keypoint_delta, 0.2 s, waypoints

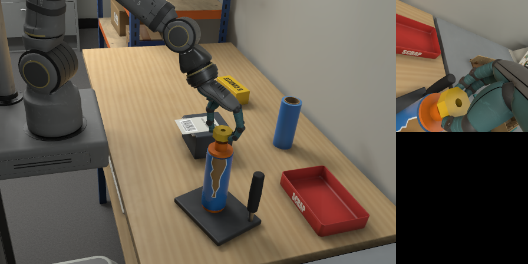R 90 485 769, -1 100 0, 87 1 -49, 34, tips 12 17 104, 20 64 105, 5 64 105. Base. Camera 707, 4 54 84, 100 -8 0

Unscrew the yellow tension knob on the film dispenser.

R501500501510501479490500520t503523494i498485497m500486496 B500500500
